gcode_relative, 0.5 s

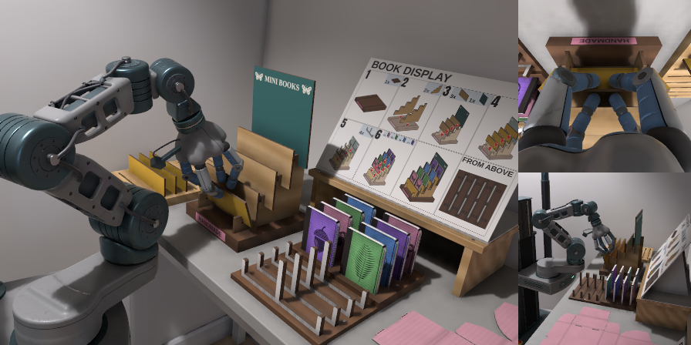R 408 102 112, 46 7 -88, 52 79 33, 28, tips 0 -23 157, 23 0 157, 0 24 157, -24 0 157. Base. Camera 2 -690 492, 50 79 -36, 86 -51 8

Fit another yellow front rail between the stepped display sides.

G91 G1 X-1.1 Y-0.6 Z6.0 A0.6 B-6.1 C-0.4 S17.6
M100 (thumb) 0.0 4.0 -1.6
M100 (index) -5.2 0.0 -2.0
M100 (middle) 0.0 -5.4 -1.8
M100 (ring) 5.6 0.0 -2.0
